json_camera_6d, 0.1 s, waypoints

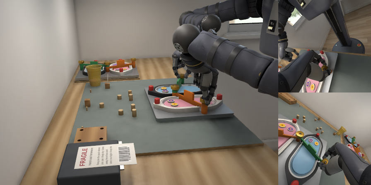R 171 -69 1044, 1 95 31, -100 0 4, 5, tips 18 33 123, 16 61 124, 7 45 63, -10 43 56, -22 42 51. L 206 21 796, 4 94 33, -63 28 -73, 5, tips 23 -34 123, 16 -64 125, 6 -45 63, -10 -43 56, -22 -42 51. Base. Camera 360, -3 -94 -33
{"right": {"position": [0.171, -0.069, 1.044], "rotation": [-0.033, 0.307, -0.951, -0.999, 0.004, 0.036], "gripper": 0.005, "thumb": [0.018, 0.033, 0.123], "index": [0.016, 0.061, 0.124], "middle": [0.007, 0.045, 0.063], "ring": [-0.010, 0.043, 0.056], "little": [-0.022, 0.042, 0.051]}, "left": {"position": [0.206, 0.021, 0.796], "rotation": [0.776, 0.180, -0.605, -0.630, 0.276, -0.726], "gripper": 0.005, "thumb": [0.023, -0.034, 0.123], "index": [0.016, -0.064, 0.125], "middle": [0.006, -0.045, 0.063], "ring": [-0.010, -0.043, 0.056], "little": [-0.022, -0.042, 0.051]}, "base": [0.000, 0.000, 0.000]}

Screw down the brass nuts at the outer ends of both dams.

{"right": {"position": [0.171, -0.070, 1.045], "rotation": [-0.032, 0.308, -0.951, -0.999, 0.005, 0.036], "gripper": 0.000, "thumb": [0.017, 0.039, 0.121], "index": [0.017, 0.053, 0.122], "middle": [0.007, 0.045, 0.063], "ring": [-0.011, 0.044, 0.055], "little": [-0.022, 0.042, 0.051]}, "left": {"position": [0.205, 0.020, 0.798], "rotation": [0.776, 0.185, -0.604, -0.630, 0.272, -0.727], "gripper": 0.000, "thumb": [0.016, -0.042, 0.121], "index": [0.017, -0.054, 0.122], "middle": [0.006, -0.044, 0.063], "ring": [-0.010, -0.043, 0.055], "little": [-0.021, -0.041, 0.052]}, "base": [0.000, 0.000, 0.000]}
